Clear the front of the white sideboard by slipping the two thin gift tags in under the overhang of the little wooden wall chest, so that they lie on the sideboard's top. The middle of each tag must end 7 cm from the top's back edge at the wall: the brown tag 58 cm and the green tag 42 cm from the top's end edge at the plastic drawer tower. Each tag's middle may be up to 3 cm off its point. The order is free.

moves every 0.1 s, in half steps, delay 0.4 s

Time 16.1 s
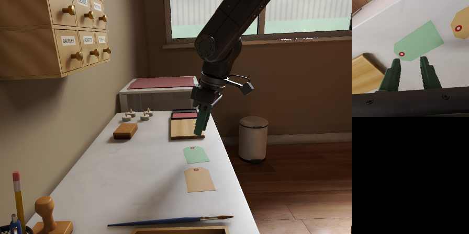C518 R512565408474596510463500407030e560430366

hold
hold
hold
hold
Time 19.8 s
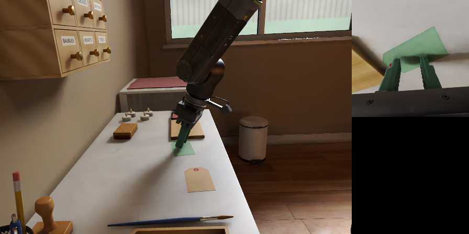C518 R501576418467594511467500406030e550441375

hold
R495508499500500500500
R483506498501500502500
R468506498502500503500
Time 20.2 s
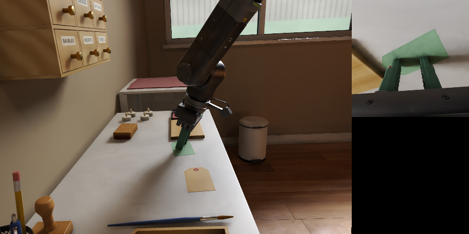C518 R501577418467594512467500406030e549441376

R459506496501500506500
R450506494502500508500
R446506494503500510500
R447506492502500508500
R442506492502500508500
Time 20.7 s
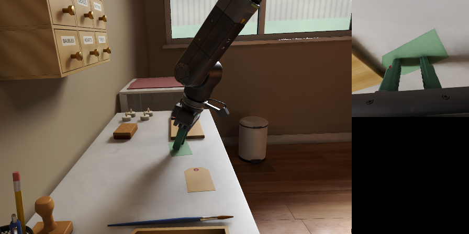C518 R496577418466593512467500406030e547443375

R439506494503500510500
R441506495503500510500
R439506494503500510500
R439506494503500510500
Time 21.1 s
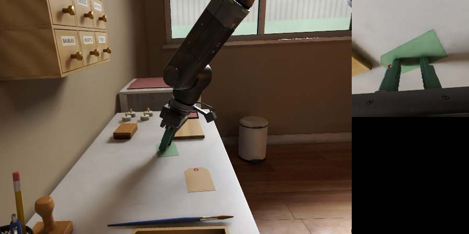C518 R485577417460591514467500406030e543446373

R439506494502500508500
R437506495502500508500
R437506495503500510500
R438506492503500510500
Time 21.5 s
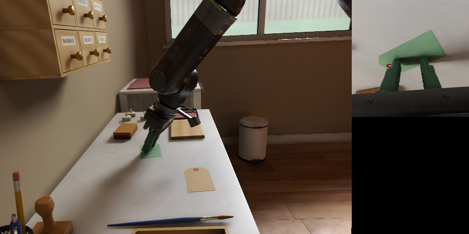C518 R473577416455588516467500406030e538449371

R436506493503500510500
R439506494503500510500
R443506494502500508500
R450506494502500508500
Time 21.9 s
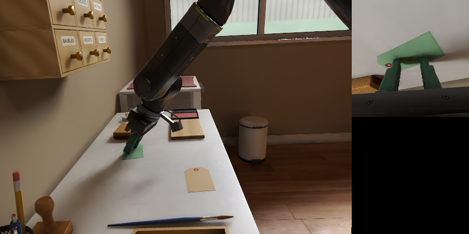C518 R460576415449584518467500406030e533454369

R460506498501500506500
R471506498502500503500
R485508497
hold
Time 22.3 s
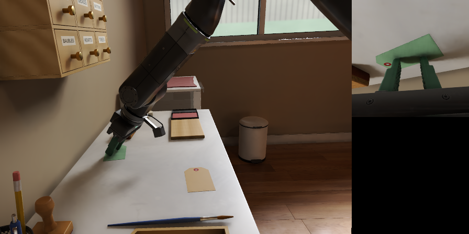C518 R447576413444581520467500406030e529459367

hold
R507492496
R516478491499498498500
R537464481498496497500
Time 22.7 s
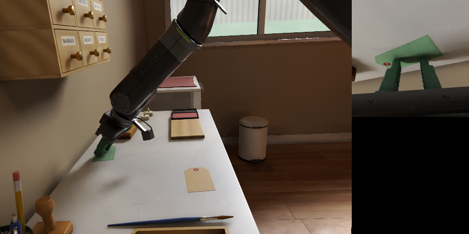C518 R442576413442579521467501406030e527461366

R559460470498494492500
R576468460497494488500
R584476453496492486500
R589484450496492486500
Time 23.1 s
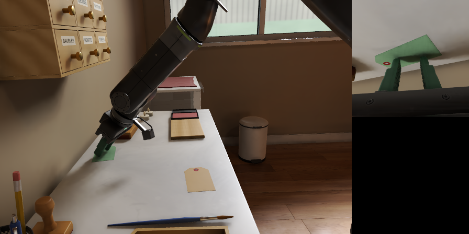C518 R444574412443580520468500405030e530456365

R592488451496492486500
R592494451496492486500
R591496449495492484500
R591500449495492484500
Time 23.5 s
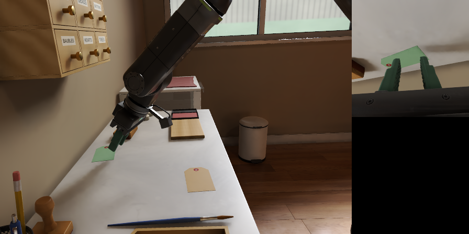C518 R460568403449585515473501404030e539444361

R592502451496492486500
R592504451496492486500
R591506449496492486500
R584508453496494486500
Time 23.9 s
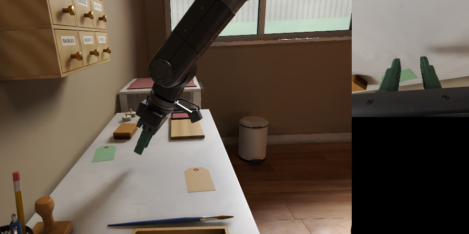C518 R479567392458590510478501402030e547436356

R574508459497494488500
R558508469497494490500
R542506478498496492500
R523502489
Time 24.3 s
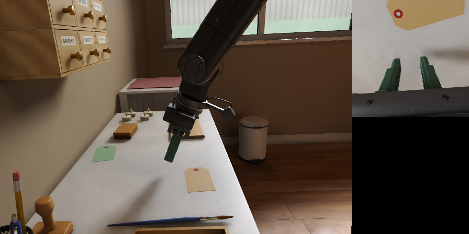C518 R498568382466594506484501401030e554431352

hold
hold
hold
hold
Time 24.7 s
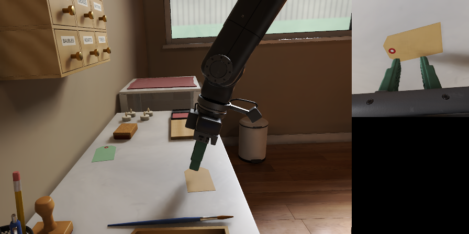C518 R509570376473596504487500401030e556429350

R499514498
R499528498
R499530498
R500522500
R502516499
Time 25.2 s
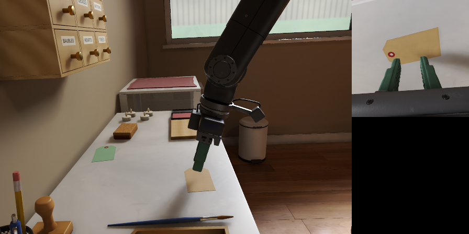C518 R509571375473596504487500401030e555430350

R502510499
R502508499
R503508501
hold
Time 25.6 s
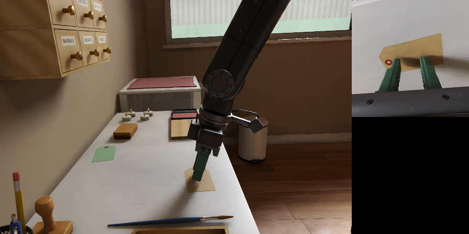C518 R509576375473596504487500401030e550433351

hold
R496506500
R486506499501500502500
R474506499
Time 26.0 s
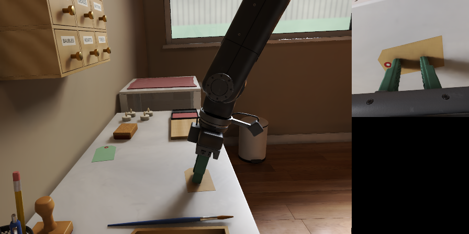C518 R509577375472596504487500401030e549434351

R467508499500500504500
R460506498501500506500
R453506499501500506500
R452506498501500506500
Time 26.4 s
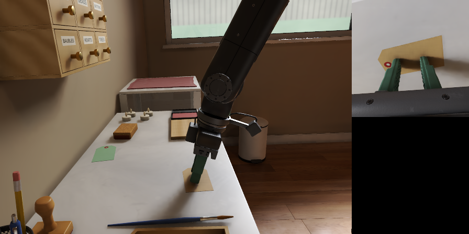C518 R506577375472596504487500401030e548434351

R452506500501500506500
R451506499500500507500
R451506499501500509500
R450506497502500508500
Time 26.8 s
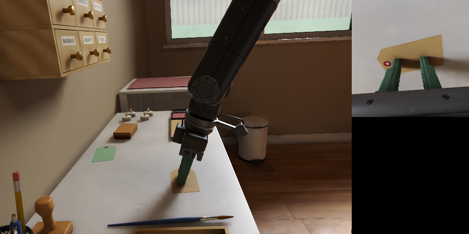C518 R497577375468595504487500401030e545436350

R450506497501500506500
R446506499500500507500
R446506499501500509500
R446506499502500508500
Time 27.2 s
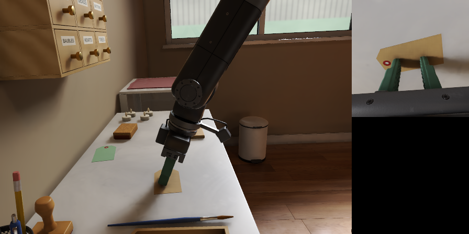C518 R487577374464593505488500401030e542439349

R447506496501500506500
R445506497501500509500
R443506498501500509500
R443506498501500509500
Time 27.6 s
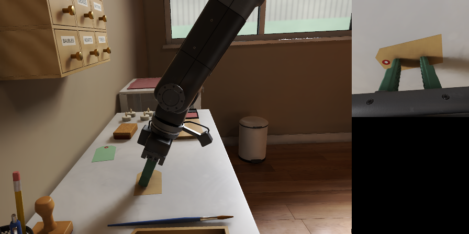C518 R478577374460591505488500401030e540441349

R441506498501500509500
R442506499502500508500
R439506499502500508500
R438506497501500509500
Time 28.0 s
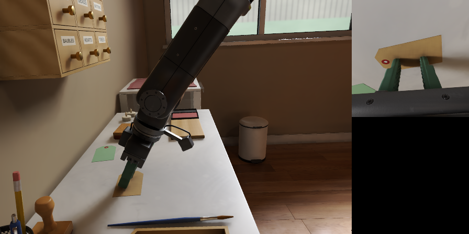C518 R464577373454589506488500401030e535446348

R439506499501500509500
R443506498501500506500
R449506500501500506500
R461506500501500506500
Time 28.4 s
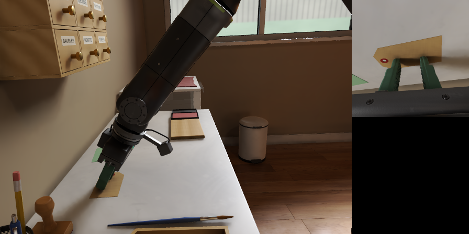C518 R452576372449586506488500401030e530451347

R470506501500502504500
R484508500
R494508501
hold
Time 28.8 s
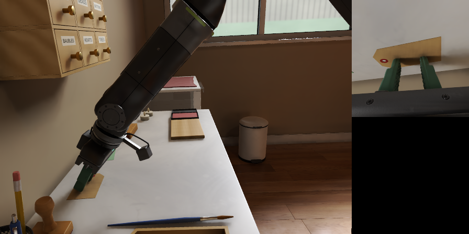C518 R441576372445584507488500401030e527455346

hold
R505490501500500500540
R512474500499500498540
R531456498499500494540
R554448494498500489540
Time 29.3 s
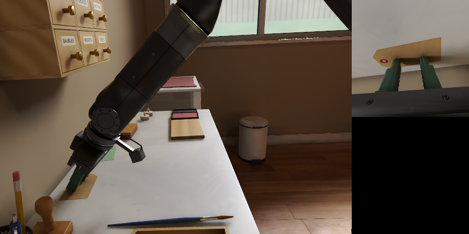C518 R439576372445583507487500401030e526456346

R576452491498500485540
R591462489498500480540
R597472488498500480540
R597478488498500480500
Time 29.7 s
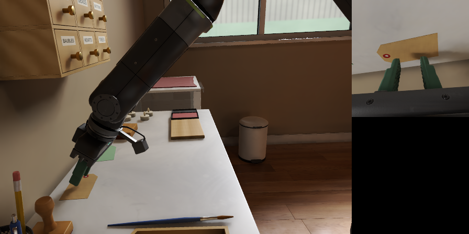C518 R445569371449585507487500401052e532449345

R582484489497500483500
R559488494497500488500
R532492495
R513496499
